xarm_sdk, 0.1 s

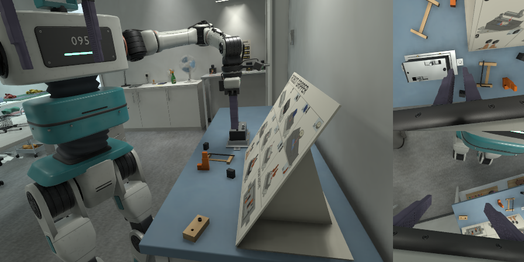R 300 -115 363, 0 0 -100, 0 100 0, 128. L 401 353 95, 0 0 -100, 46 -89 0, 20. Base. Camera 811 -336 351, -62 72 -32, 78 62 -10
right.set_servo_cartesian([299.9, -114.7, 362.9, 180.0, 0.0, -180.0])
right.set_gripper_position(850)
left.set_servo_cartesian([400.5, 353.3, 95.4, -179.8, 0.1, 27.1])
left.set_gripper_position(134)
base.move(0.0, 0.0, 0.0)

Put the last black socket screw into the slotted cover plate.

right.set_servo_cartesian([300.0, -114.8, 362.8, 180.0, 0.0, -180.0])
left.set_servo_cartesian([417.8, 306.1, 98.0, -179.9, 0.2, 34.4])
base.move(-0.1, 0.0, 0.0)
